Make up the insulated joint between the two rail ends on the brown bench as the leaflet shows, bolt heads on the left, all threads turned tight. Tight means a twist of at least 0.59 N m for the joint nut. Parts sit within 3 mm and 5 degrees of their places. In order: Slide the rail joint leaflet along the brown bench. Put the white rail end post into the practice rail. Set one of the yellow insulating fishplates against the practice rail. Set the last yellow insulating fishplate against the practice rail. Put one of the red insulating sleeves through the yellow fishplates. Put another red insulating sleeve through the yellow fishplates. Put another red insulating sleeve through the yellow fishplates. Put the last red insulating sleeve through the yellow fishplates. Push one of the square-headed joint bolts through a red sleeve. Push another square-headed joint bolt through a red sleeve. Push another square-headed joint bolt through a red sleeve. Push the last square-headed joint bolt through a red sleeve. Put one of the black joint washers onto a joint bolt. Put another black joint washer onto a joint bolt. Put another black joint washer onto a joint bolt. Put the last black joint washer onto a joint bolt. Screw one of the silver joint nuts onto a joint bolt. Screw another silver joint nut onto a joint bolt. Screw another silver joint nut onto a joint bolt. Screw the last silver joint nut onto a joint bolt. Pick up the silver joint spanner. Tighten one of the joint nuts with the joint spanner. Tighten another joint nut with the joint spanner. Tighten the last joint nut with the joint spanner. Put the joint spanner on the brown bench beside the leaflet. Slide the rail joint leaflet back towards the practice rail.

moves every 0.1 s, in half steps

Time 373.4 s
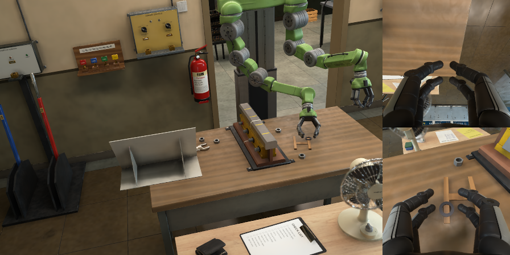C529 R632767671485562423402500519047t518469647i518531646m482532646r482469647e578709760 L703731675506594466599500516011t518514647i518486647m482486646r482514647e662689762

hold
R498502502
hold
hold
R498498502
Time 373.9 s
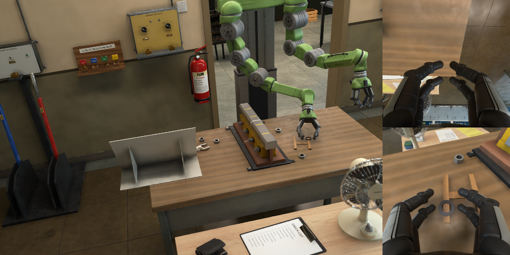C529 R632769671485562423402500519047t518469647i518531646m482532646r482469647e578710760 L703731675506594466599500516011t518514647i518486647m482486646r482514647e662689762

hold
Rm500496501r500504501
hold
Rm500496501r500505501
Rm500495500r500506500
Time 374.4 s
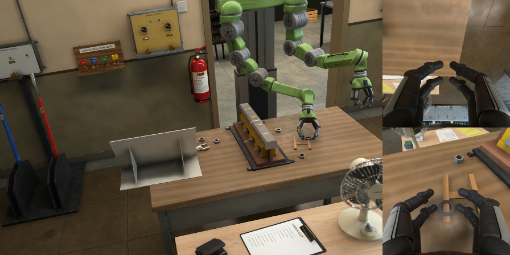C529 R632769671485562423402500519047t518469647i518531646m482528647r482473648e578710760 L703731675506594466599500516011t518514647i518486647m482486646r482514647e662689762

Rm500494500r500506499
Rm500494499r500506499
Rm500494499r500506499
Rm500494499r500506499
Rr500506499
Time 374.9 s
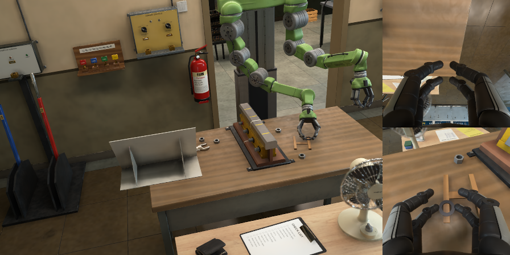C529 R632769671485562423402500519047t518469647i518531646m482524648r482477647e578710760 L703731675506594466599500516011t518514647i518486647m482486646r482514647e662689762

Rm500494499r500507499
hold
Rr500508498
hold
R498488502
R498470502
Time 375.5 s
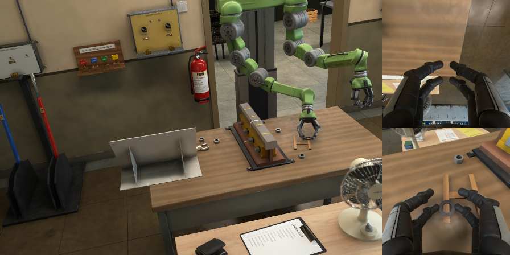C529 R632768671485562423402500519047t518469647i518531646m482525648r482478647e578710760 L703731675506594466599500516011t518514647i518486647m482486646r482514647e662689762

R498458502
R498458502
R498468502
R498482502
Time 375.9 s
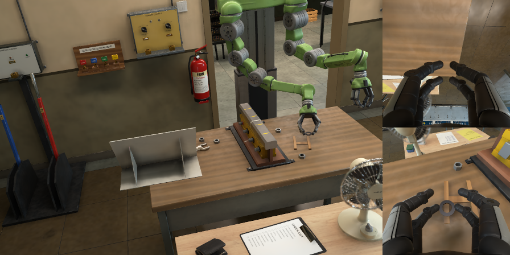C529 R632761671485562423402500519047t518469647i518531646m482525648r482478647e576709761 L703731675506594466599500516011t518514647i518486647m482486646r482514647e662689762

hold
hold
hold
B497500500
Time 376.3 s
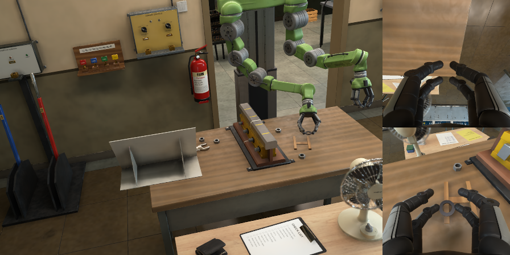C529 R632760672485562423402500519047t518469647i518531646m482525648r482478647e576709761 L703731675506594466599500516011t518514647i518486647m482486646r482514647e662689762

B490501500
B484501501
B486501501
hold
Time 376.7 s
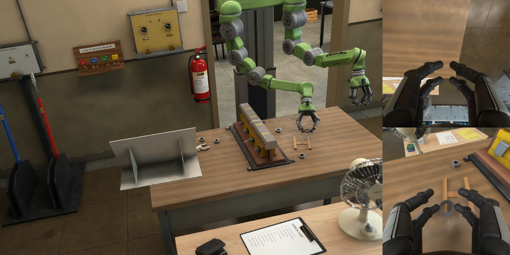C529 R631760678485561423402500519047t518469647i518531646m482525648r482478647e576709766 L702730681506594466599500516011t518514647i518486647m482486646r482514647e661689767

hold
hold
hold
hold
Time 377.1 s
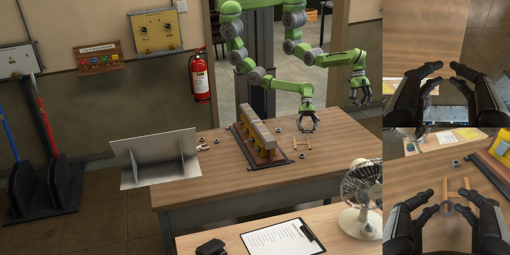C529 R631761676485562423402500519047t518469647i518531646m482525648r482478647e576709766 L702732679506594467599500516011t518514647i518486647m482486646r482514647e661689767

hold
hold
hold
hold
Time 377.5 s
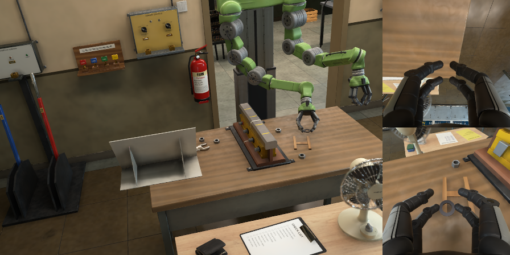C529 R631760677485562423402500519047t518469647i518531646m482525648r482478647e576709766 L702731681506594466599500516011t518514647i518486647m482486646r482514647e661689767

L498500498
R496494500500500498500 L494500499
R488470503503504494500 L477502508500504500500
R476440504507508487500 L454506517502510500500
